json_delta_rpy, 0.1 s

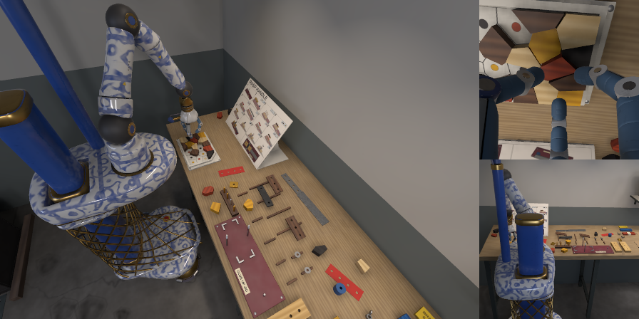R 350 191 82, 1 0 -100, 44 90 0, 37, tips 0 -26 146, 23 14 146, -23 13 146. Base. Camera 167 -702 842, 32 60 -74, 90 -43 4

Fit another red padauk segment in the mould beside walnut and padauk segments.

{}
